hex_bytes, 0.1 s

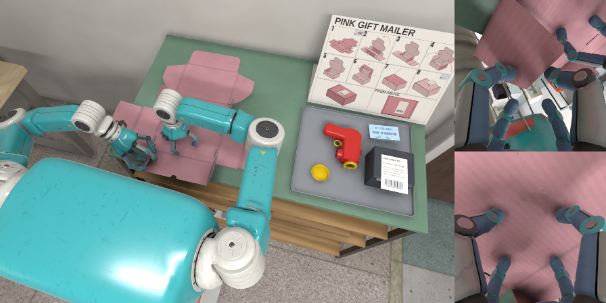R -182 888 480, 0 100 0, -23 0 -97, 80, tips 0 -47 122, 46 0 123, 0 46 123, -46 0 123. L -267 826 385, 60 77 -24, 38 0 93, 47, tips 0 30 123, 31 0 123, 0 -30 123, -30 0 123. Base. Camera 1723, -2 90 44, 100 2 0

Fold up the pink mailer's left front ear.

8008008008008008005B78008008008008008008008008008008008007E580E8967FD8527F29F6800800800800800800800800800800800800800800800
